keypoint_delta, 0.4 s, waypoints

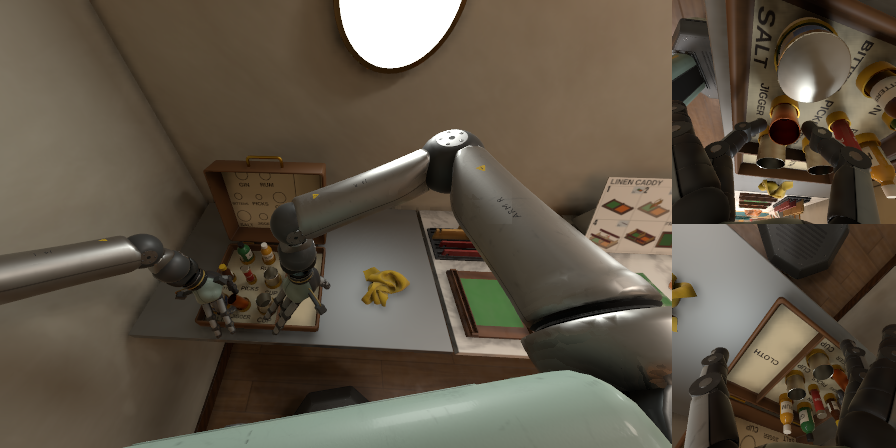R -84 604 254, -3 100 -2, -77 -3 -64, 126, tips 0 -76 145, 23 102 129, 0 74 147, -23 102 130. L -328 696 297, 30 95 5, -16 0 99, 40, tips 0 30 145, 23 -102 129, 0 -28 147, -23 -102 129. Base. Head -8 48. Camera 765, 0 75 67, 100 0 0

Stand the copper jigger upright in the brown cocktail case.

R500500500t500499500i500500500m500500500r500502498 L500500500504500477496500523t500492500i500500500m500506500r500500500 B500500500
